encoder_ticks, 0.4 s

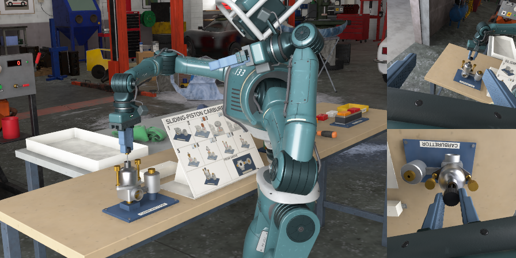R joints 98 21 -99 91 -82 83 -82, 472 -51 212, 0 0 -100, 49 87 0, 25. L joints 10 67 92 143 -50 100 28, 188 294 512, 84 -46 -29, -49 -87 -6, 110. Torso joints 486. Base. Camera 308 1535 659, -3 -97 -24, -100 4 -2
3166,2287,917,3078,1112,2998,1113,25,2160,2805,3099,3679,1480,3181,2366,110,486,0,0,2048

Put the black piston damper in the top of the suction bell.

3142,2285,903,3078,1088,2975,1116,19,2161,2805,3099,3679,1481,3181,2366,110,486,0,0,2048
